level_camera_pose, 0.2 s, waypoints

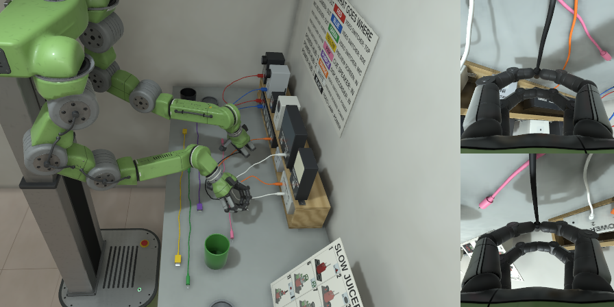R 140 994 804, 71 65 -28, 46 -13 88, 6, tips 19 -10 130, 18 12 131, -18 5 131, -18 -5 131. L 149 992 1104, 37 88 29, -62 0 79, 6, tips 18 10 130, 18 -12 131, -18 -5 131, -18 5 131. Base. Camera 1070, 6 68 73, 100 -9 0
R535748451571565472546487588006t500500500i500500500m500500500r500500500 L537748526537588529438500579006t500500500i500500500m500500500r500500500 B500500500

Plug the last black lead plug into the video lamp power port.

R542750455577563486530484594000t500511492i502482487m500480485r500520486 L537748526537588529438500579000t500488492i500520487m500521485r500479485
